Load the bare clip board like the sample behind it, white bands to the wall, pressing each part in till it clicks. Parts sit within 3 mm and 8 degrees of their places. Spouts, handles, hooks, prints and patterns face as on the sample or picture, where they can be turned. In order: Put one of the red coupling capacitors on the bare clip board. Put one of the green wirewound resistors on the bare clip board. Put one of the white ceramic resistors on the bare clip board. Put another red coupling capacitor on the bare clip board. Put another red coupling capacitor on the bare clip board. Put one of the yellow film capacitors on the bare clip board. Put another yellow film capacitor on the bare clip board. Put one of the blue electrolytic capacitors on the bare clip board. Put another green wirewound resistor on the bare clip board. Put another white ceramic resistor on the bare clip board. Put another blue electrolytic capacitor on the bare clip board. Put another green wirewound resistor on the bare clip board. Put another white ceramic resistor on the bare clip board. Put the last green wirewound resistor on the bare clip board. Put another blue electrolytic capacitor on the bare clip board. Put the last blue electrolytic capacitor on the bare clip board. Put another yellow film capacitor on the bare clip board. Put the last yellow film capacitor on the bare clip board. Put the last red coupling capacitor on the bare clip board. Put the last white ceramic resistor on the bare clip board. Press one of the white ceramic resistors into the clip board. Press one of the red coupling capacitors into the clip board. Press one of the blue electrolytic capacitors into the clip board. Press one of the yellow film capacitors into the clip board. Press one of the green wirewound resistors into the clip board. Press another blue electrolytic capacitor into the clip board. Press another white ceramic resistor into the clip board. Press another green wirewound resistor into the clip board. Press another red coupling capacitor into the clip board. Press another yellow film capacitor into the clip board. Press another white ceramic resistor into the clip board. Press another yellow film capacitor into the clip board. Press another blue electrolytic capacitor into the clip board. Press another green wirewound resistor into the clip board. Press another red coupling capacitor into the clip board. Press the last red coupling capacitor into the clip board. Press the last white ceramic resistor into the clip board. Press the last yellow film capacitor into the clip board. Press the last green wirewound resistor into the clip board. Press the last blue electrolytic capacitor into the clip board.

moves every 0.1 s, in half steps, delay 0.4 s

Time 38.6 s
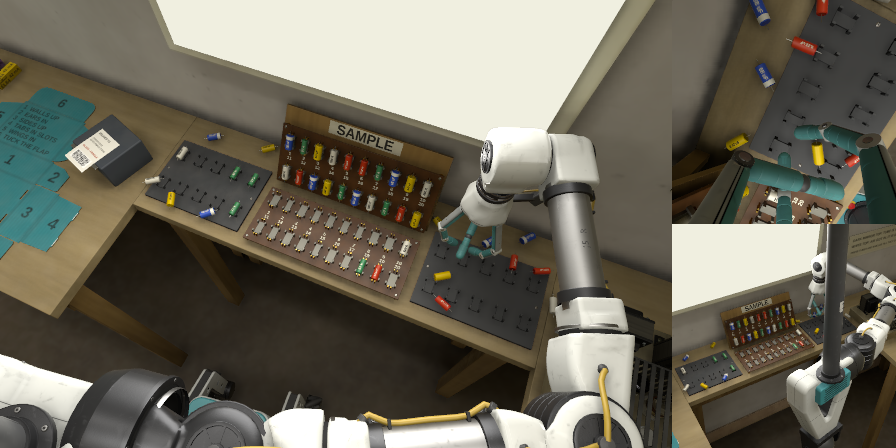C562 R559702349501600503453503412049t500553654i517510700m483510700e562638258

R547528492
R522514495
hold
hold
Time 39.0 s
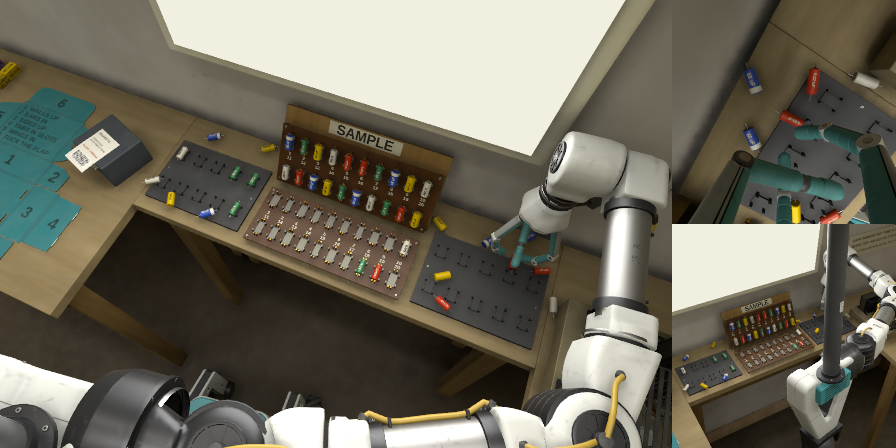C562 R585706346499600500464500407049t500553654i517510700m483510700e562639259

hold
hold
R488508503500498500500
R480518505
R480526505
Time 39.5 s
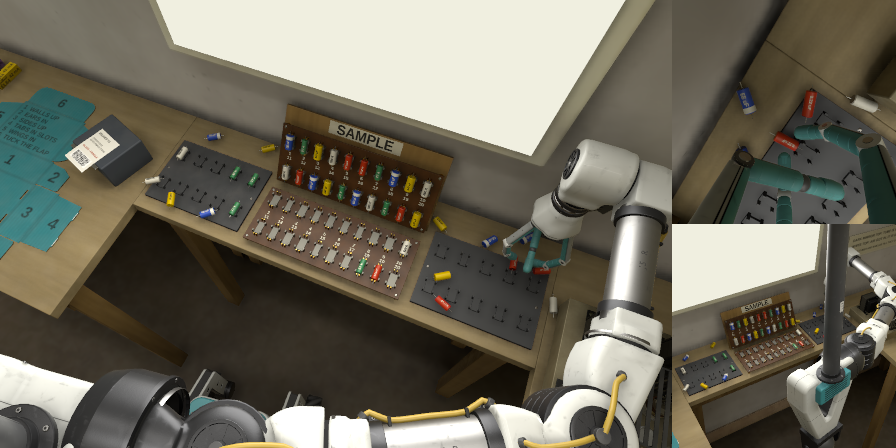C562 R590709345499600500466500406049t500553654i517510700m483510700e562640260

R488528503
R494524501
R497518499
hold
hold
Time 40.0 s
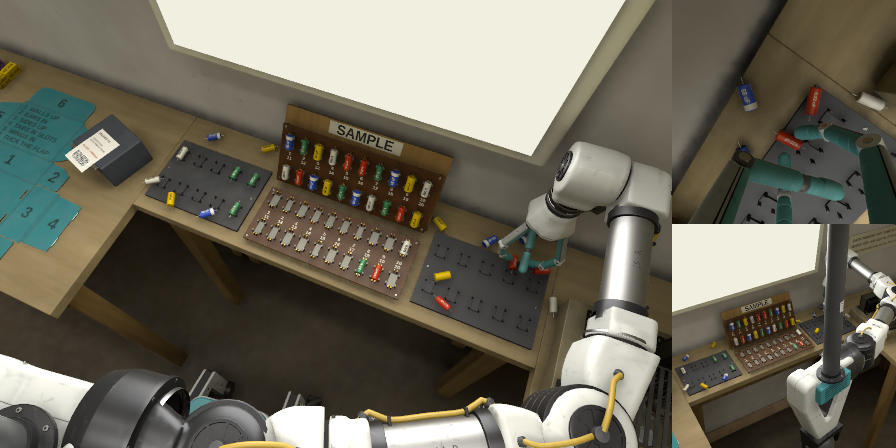C562 R588711346499600500467500406049t500553654i517510700m483510700e562640260

hold
hold
Ri492496500m507495500
hold
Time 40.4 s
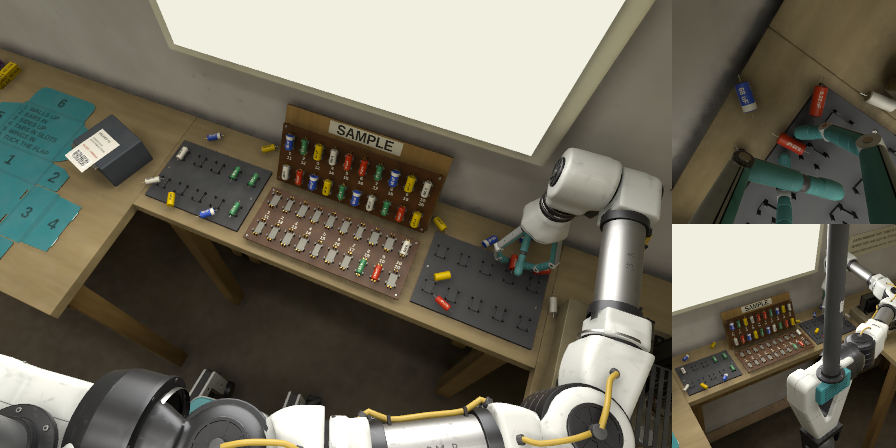C562 R588715346499600500467500406049t500553654i517510700m483510700e562641260

hold
Ri496498499m504498499
Ri494497499m506498498
Ri492497498m509498497
Ri491497497m511498496
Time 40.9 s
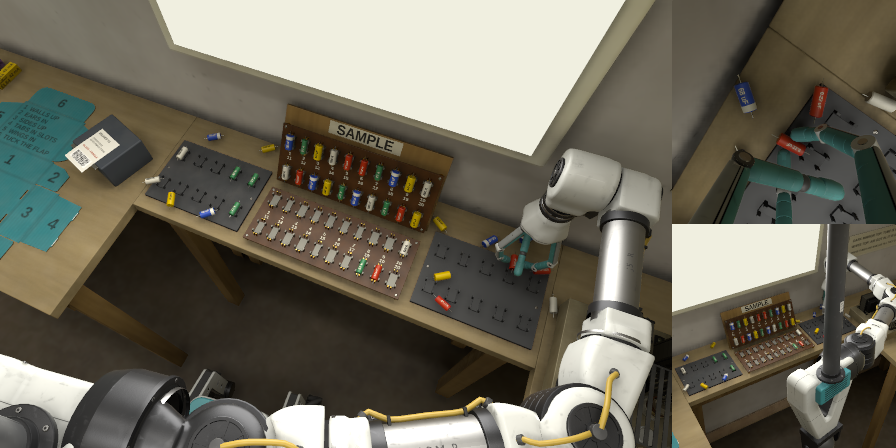C562 R588715346499600500467500406041t500553654i512507700m488507700e562641260

Ri489497496m512498496
Ri488498495m513499496
hold
hold
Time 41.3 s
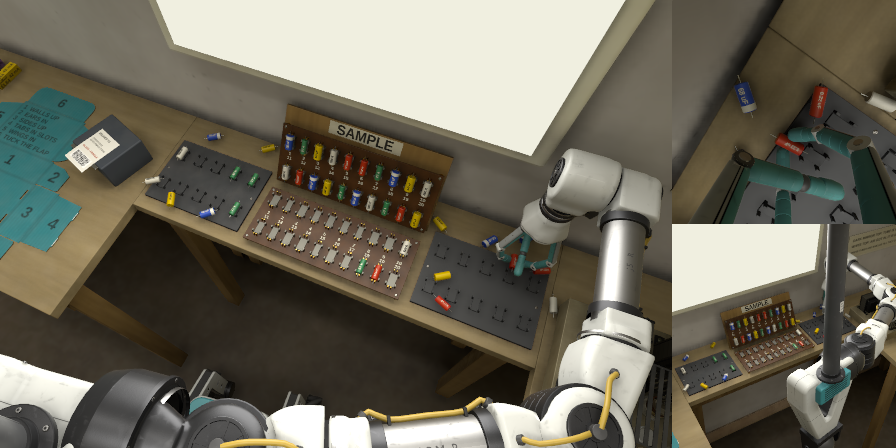C562 R588715346499600500467500406039t500553654i511505700m488505700e562641260

R497490499
R497484497
R497474499
R495468498
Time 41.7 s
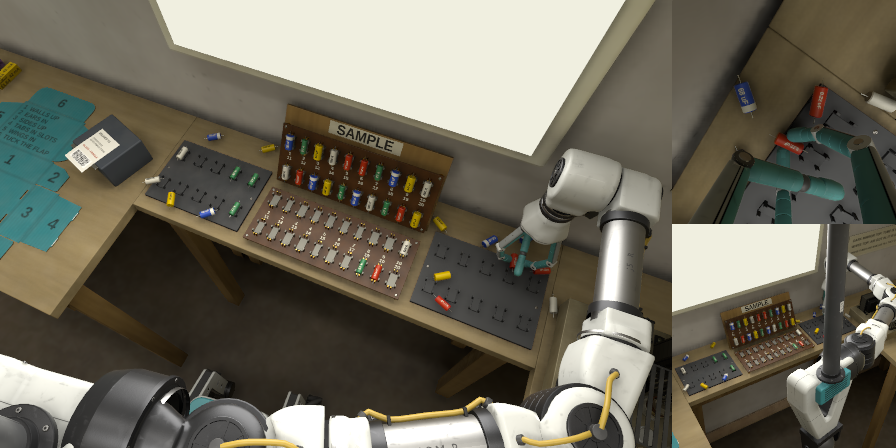C562 R588715346499600500467500406039t500553654i511504699m489505700e562641260

R478462499
R455458498
R417458504499502498500e501488497
R382460511499504498500e501488502
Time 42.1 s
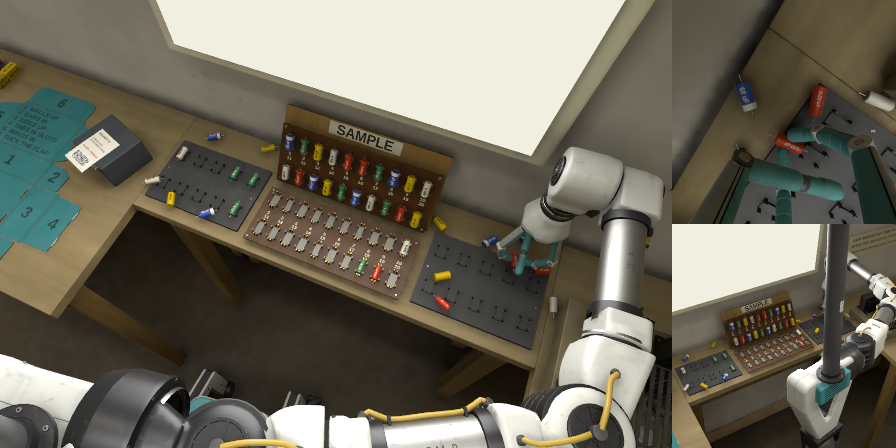C562 R588714346499600500467500406039t500553654i511504699m489505700e562641260

R353466520497506499500
R340474525497506499500
R333480529497506499500
R331486534499506498500
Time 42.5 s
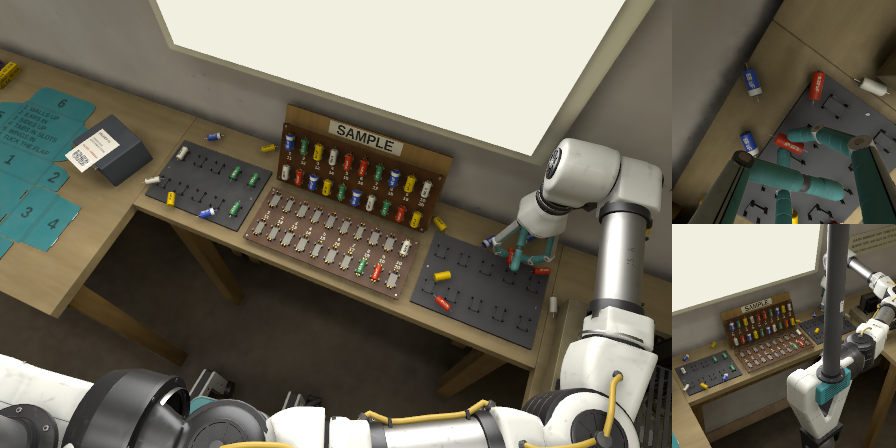C562 R582708346500600500467500406039t500553654i511504699m489506700e562639259

R330490537499506498500
R331496538499506498500e486502581
R333498542499506498500
R334502546499506498500
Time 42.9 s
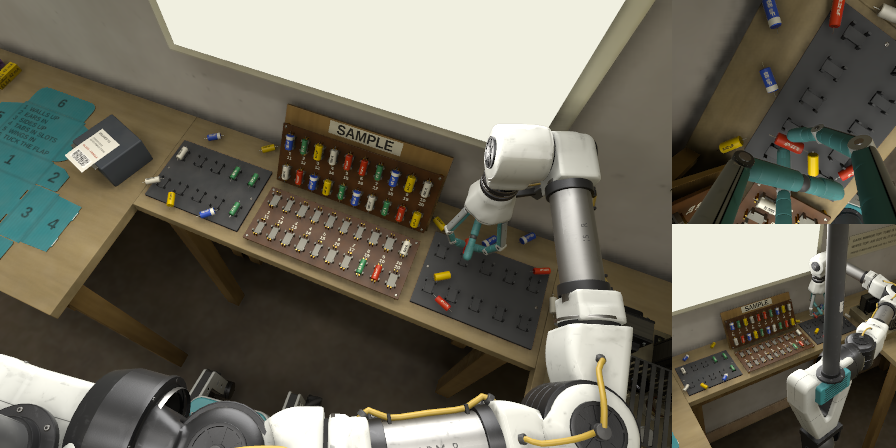C562 R558704350501600499464500407039t500553654i511504699m489506700e562638262

R339508548497506499500
R349514545497506499500
R375522538499506498500
R405526527
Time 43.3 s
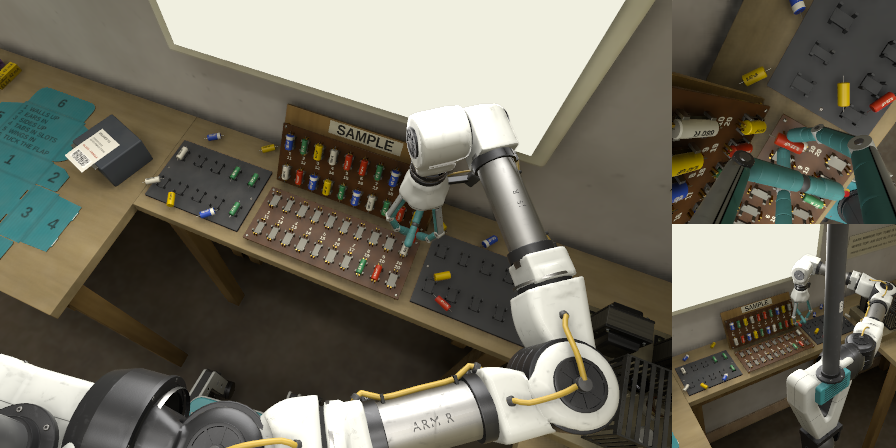C562 R532703357503600499460500408039t500553654i511504699m489506700e560639274

R442520517
R470510507
hold
hold
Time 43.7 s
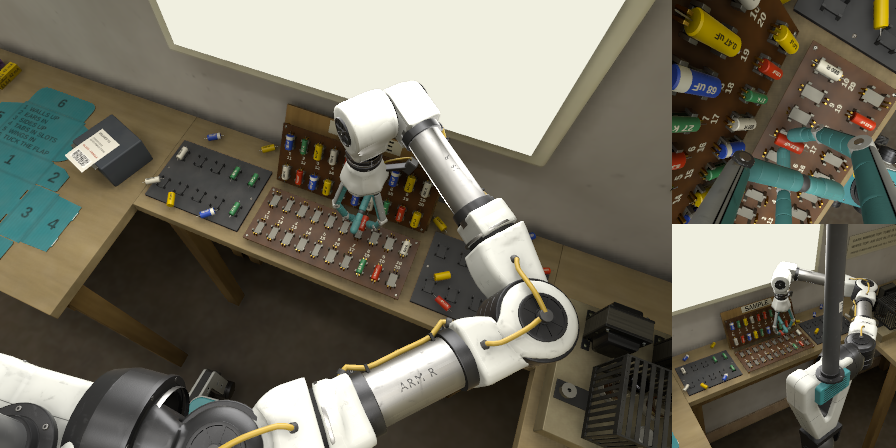C562 R510705363504600497458499409039t500553654i511504699m489506700e554641292

R497498499
hold
R497498499
R497504499500502500500
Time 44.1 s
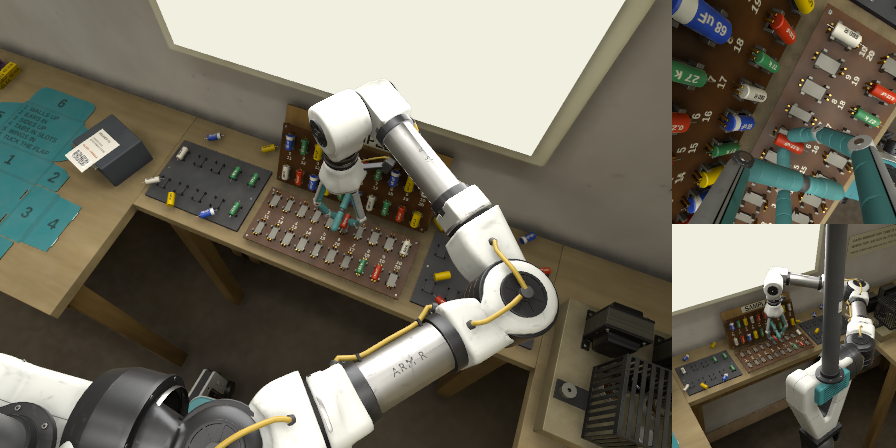C562 R501708366504600498457500410039t500553654i511504699m489506700e551642298

R497510499500506500500
R497516499
R497518499
R497516499
R499510498
R499506498
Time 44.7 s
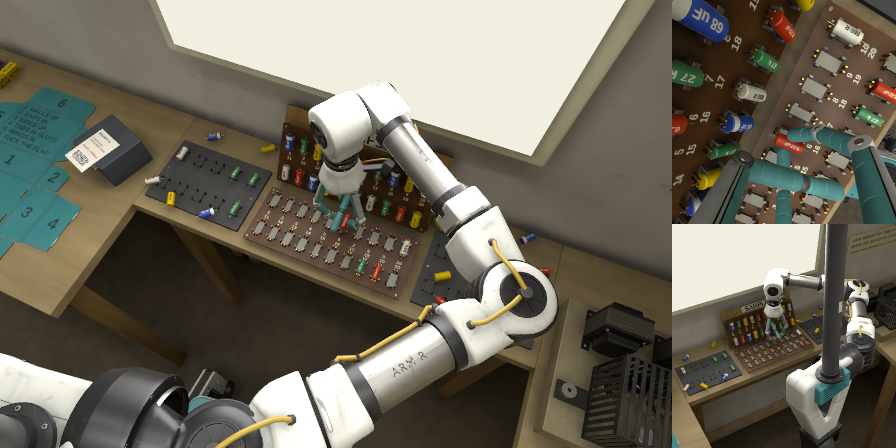C562 R500709366504600498455500411039t500553654i511504699m489506700e551643298

hold
hold
hold
Ri507504500m493504500
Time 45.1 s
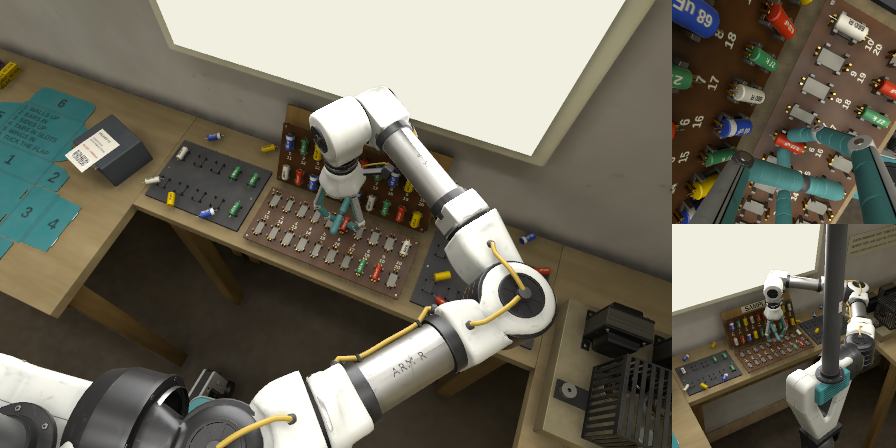C562 R501712366504600497454500411039t500553654i511504699m489506700e551644298

Ri513507500m487507500
Ri513507500
Ri505503500m495503500
Ri497499500m503499500
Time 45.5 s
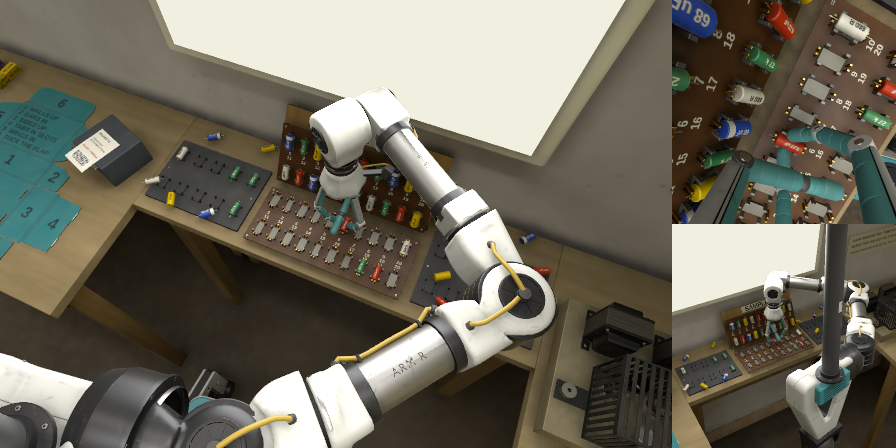C562 R501712366504600497454500411039t500553654i511505699m489506700e551644297

Ri494498500m505498500
Rm507497500
Rm503499500
Rm501500500
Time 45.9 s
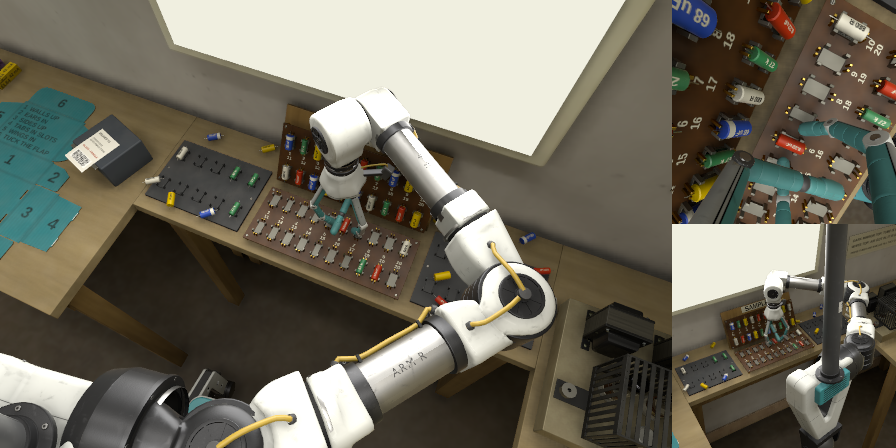C562 R501712366504600497454500411057t500553654i523511699m478512700e551644297

Rm499501500
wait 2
R497486499e500490500
R498476496500498500500
R508466483500490500500
R522462462501478502500
